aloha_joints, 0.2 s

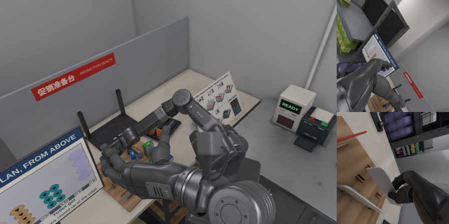R joints 98 36 -120 87 74 -19 -17, 605 -142 990, 52 -16 -84, 30 95 0, 0, tips 15 40 125, 23 55 125, 6 54 126, -10 42 57, -22 41 51. L joints 25 131 68 97 -57 87 -49, 141 183 1667, 64 -75 -18, -74 -66 11, 96, tips 15 12 123, 21 -106 124, 4 -106 125, -13 -107 122, -28 -104 102. Torso joints 379. Base. Camera -58 431 1999, 35 -68 -65, -91 -41 -6
[0.438, 2.288, 1.194, 1.696, -1.002, 1.510, -0.859, 1.00, 0.015, 0.012, 0.123, 0.021, -0.106, 0.124, 0.004, -0.106, 0.125, -0.013, -0.107, 0.122, -0.028, -0.104, 0.102, 1.710, 0.632, -2.100, 1.519, 1.297, -0.332, -0.301, 0.00, 0.015, 0.040, 0.125, 0.023, 0.055, 0.125, 0.006, 0.054, 0.126, -0.010, 0.042, 0.057, -0.022, 0.041, 0.051, 0.379, 0.000, 0.000, 0.000]

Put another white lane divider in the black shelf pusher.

[0.437, 2.292, 1.195, 1.688, -1.001, 1.511, -0.862, 1.00, 0.015, 0.012, 0.123, 0.021, -0.106, 0.124, 0.004, -0.106, 0.125, -0.013, -0.107, 0.122, -0.028, -0.104, 0.102, 1.780, 0.736, -2.075, 1.641, 1.168, -0.445, -0.122, 0.00, 0.016, 0.054, 0.120, 0.023, 0.049, 0.123, 0.005, 0.048, 0.123, -0.011, 0.043, 0.056, -0.021, 0.041, 0.052, 0.377, 0.000, 0.000, 0.000]
